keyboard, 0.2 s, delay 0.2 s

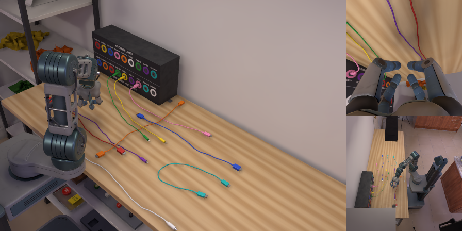R -334 911 1264, -16 85 51, -86 -38 35, 31, tips 0 -25 157, 24 0 157, 0 25 157, -24 0 158. Base. Camera 1026, 3 62 79, 100 -5 0

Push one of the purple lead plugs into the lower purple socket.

> a33 f3 w18 k1 q8 l1
